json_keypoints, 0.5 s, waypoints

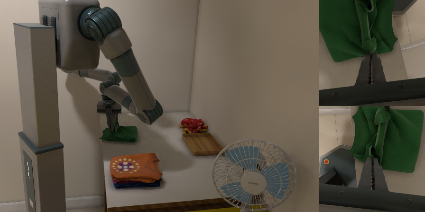R 304 90 856, 16 13 -98, 78 -62 5, 3. L 399 198 855, 3 -3 -100, -78 62 -4, 4. Base. Camera -534 -1301 1539, 62 72 -32, 77 -63 5
{"right": {"points": [284.4, 75.0, 973.6, 294.6, 97.6, 855.6, 312.6, 83.2, 856.7]}, "left": {"points": [395.2, 201.2, 974.6, 390.0, 205.1, 854.2, 408.4, 190.5, 855.3]}, "base": [0.0, 0.0, 0.000]}

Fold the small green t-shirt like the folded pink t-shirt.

{"right": {"points": [277.3, 78.7, 943.2, 283.6, 105.6, 825.7, 303.4, 89.8, 825.9]}, "left": {"points": [389.4, 206.7, 944.2, 381.9, 211.9, 824.2, 397.6, 199.4, 824.3]}, "base": [0.0, 0.0, -0.001]}
